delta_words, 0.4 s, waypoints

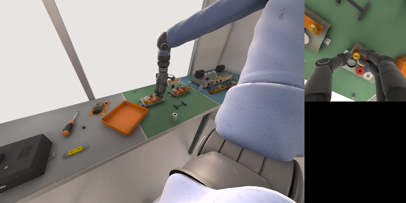R 72 422 653, 1 100 1, -52 1 -86, 20, tips 0 -22 177, 15 20 178, -15 21 178. Base. Head -40 37. Camera 488, 0 60 80, 100 0 0

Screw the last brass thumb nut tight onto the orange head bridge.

R left 2 away 1 ccw 46 tipright 1 open 1t500500500i500499500m500500500 B500500500 E500500
